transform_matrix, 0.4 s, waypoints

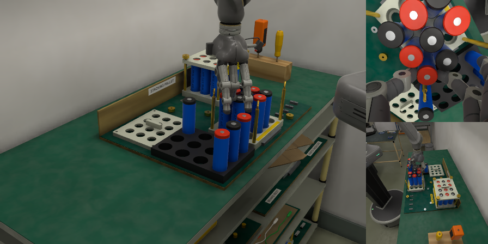R 518 169 143, -3 1 -100, -96 28 3, 30, tips 0 -28 175, 30 96 176, 0 26 177, -30 94 177. Base. Camera -393 843 623, 77 -45 -45, -50 -87 2
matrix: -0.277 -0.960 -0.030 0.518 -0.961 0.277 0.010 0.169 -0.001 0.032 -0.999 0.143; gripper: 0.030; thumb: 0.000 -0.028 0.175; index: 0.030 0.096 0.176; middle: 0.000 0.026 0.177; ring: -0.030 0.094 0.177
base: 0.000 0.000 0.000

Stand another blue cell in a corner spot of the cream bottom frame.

matrix: -0.277 -0.960 -0.031 0.518 -0.961 0.277 0.011 0.169 -0.002 0.033 -0.999 0.145; gripper: 0.036; thumb: 0.000 -0.032 0.175; middle: 0.000 0.029 0.178
